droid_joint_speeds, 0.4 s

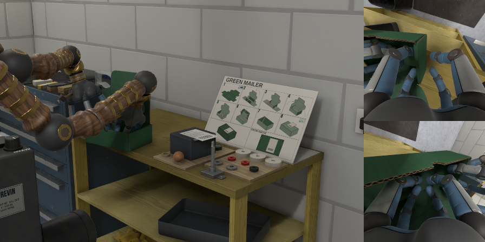R joints 6 34 -20 75 48 -97 -43, 756 -2 31, -3 61 -79, 45 71 54, 21, tips 0 -22 179, 20 0 178, 0 19 179, -23 -4 180. L joints -57 67 95 99 -48 -92 -72, 717 98 53, 17 -27 -95, -85 44 -28, 57, tips 0 34 179, 45 3 184, 1 -43 183, -34 0 179. Torso joints 401. Base. Camera -243 -1490 573, 64 72 -27, 75 -67 0

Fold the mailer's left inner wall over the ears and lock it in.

[0.00, 0.00, 0.00, -0.04, 0.00, 0.03, -0.03, 0.81, 0.000, 0.006, 0.001, 0.000, 0.000, 0.000, 0.000, 0.000, 0.000, 0.003, 0.002, -0.001, -0.16, -0.10, -0.16, -0.20, -0.26, 0.24, 0.34, 0.81, 0.000, -0.013, 0.000, 0.000, -0.001, -0.002, -0.001, -0.004, -0.001, 0.015, 0.000, 0.000, 0.000, 0.000, 0.000, 0.000]
